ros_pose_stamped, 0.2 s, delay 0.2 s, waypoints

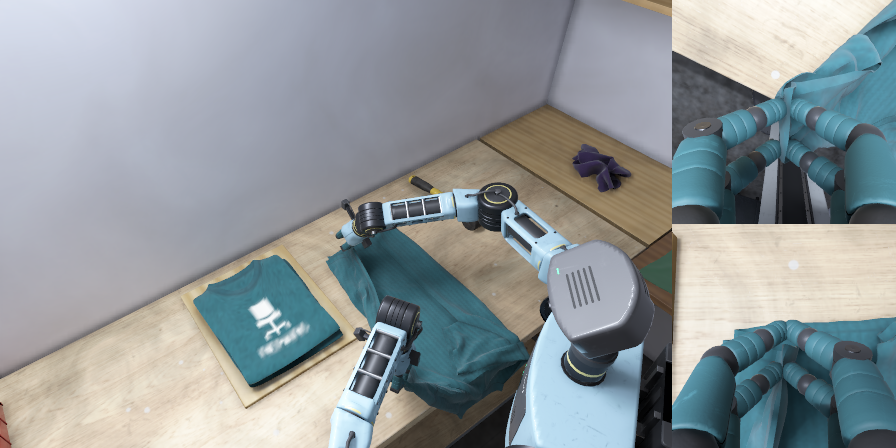R 665 -370 960, 47 -28 -84, -50 -86 1, 0, tips 19 -3 131, 19 6 133, -19 6 130, -19 -7 130. L 366 22 1041, 0 0 -100, -3 -100 0, 0, tips 18 10 129, 19 -6 127, -19 -9 128, -19 7 128. Base. Camera 193 542 2049, 35 -62 -71, -89 -44 -5
right_pose: {position: {x: 0.6654, y: -0.3702, z: 0.9599}, orientation: {x: 0.926, y: -0.249, z: 0.273, w: 0.077}}
right_gripper: {position: 0.0000}
right_thumb: {thumb_x: 0.0187, thumb_y: -0.0029, thumb_z: 0.1312}
right_index: {index_x: 0.0186, index_y: 0.0063, index_z: 0.1326}
right_middle: {middle_x: -0.0186, middle_y: 0.0058, middle_z: 0.1296}
right_ring: {ring_x: -0.0186, ring_y: -0.0072, ring_z: 0.1302}
left_pose: {position: {x: 0.3657, y: 0.0225, z: 1.0414}, orientation: {x: 1.000, y: -0.014, z: -0.002, w: 0.001}}
left_gripper: {position: 0.0000}
left_thumb: {thumb_x: 0.0183, thumb_y: 0.0098, thumb_z: 0.1289}
left_index: {index_x: 0.0186, index_y: -0.0056, index_z: 0.1267}
left_middle: {middle_x: -0.0186, middle_y: -0.0085, middle_z: 0.1278}
left_ring: {ring_x: -0.0186, ring_y: 0.0071, ring_z: 0.1280}
base: {forward: 0.0000, left: 0.0000, turn_left: 0.000}

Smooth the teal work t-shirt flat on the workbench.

right_pose: {position: {x: 0.6766, y: -0.3590, z: 0.9749}, orientation: {x: 0.925, y: -0.252, z: 0.274, w: 0.078}}
right_gripper: {position: 0.0003}
right_thumb: {thumb_x: 0.0187, thumb_y: 0.0214, thumb_z: 0.1146}
right_index: {index_x: 0.0186, index_y: -0.0310, index_z: 0.1044}
right_middle: {middle_x: -0.0186, middle_y: -0.0242, middle_z: 0.1081}
right_ring: {ring_x: -0.0186, ring_y: 0.0242, ring_z: 0.1080}
left_pose: {position: {x: 0.3684, y: 0.0260, z: 1.0394}, orientation: {x: 1.000, y: -0.008, z: -0.001, w: 0.002}}
left_thumb: {thumb_x: 0.0188, thumb_y: -0.0094, thumb_z: 0.1187}
left_index: {index_x: 0.0186, index_y: 0.0181, index_z: 0.1117}
left_middle: {middle_x: -0.0186, middle_y: 0.0173, middle_z: 0.1117}
left_ring: {ring_x: -0.0186, ring_y: -0.0186, ring_z: 0.1118}
base: {forward: 0.0000, left: 0.0004, turn_left: 0.000}
